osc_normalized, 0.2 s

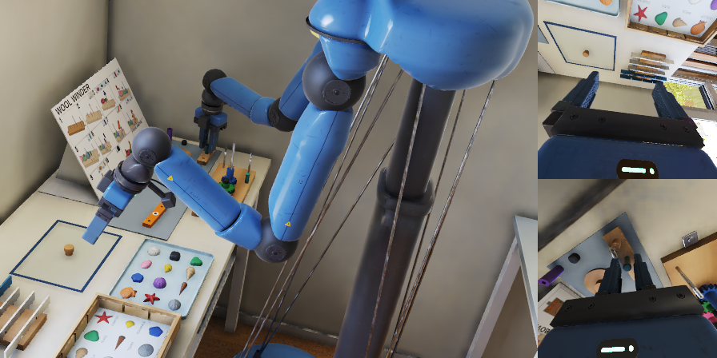R 462 -507 47, 0 0 -100, -94 34 0, 25. L 482 285 248, 43 0 -90, 0 100 0, 94. Base. Camera 31 1371 1071, 10 -86 -50, -97 -20 15

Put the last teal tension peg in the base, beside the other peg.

[0.000, 0.000, -0.017, 0.000, 0.000, 0.000, 0.46, 0.000, 0.000, 0.000, 0.000, 0.000, 0.000, -1.00, 0.000, 0.000, 0.000]
